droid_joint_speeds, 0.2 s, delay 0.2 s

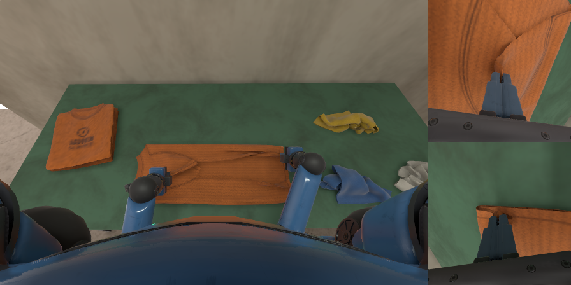R joints 23 -15 127 12 -83 -111, 429 -314 854, 53 0 -85, -85 0 -53, 3. L joints -7 -33 144 -4 -82 -83, 331 198 875, 49 0 -87, 87 0 49, 4. Torso joints 651. Base. Head 0 60. Camera 96 0 1560, 50 0 -87, 0 -100 0

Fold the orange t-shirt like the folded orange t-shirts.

[0.01, -0.02, 0.00, 0.01, 0.01, -0.01, 0.94, -0.02, -0.04, -0.01, 0.00, 0.01, 0.02, 0.99, 0.000, 0.000, 0.000, 0.00, 0.00, 0.00]
